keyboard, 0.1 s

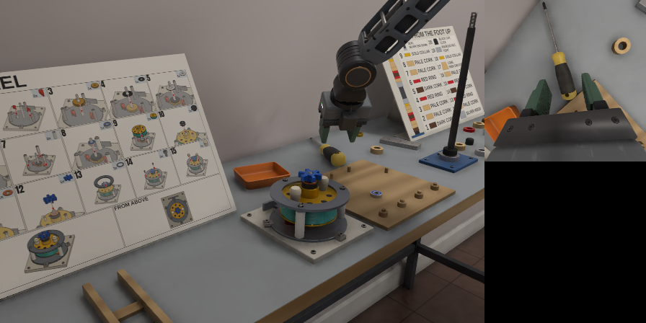R 211 298 932, -3 88 48, 100 0 6, 53. Base. Camera 1119, 0 36 93, 100 1 0

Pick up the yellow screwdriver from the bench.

> d1 f2 q1
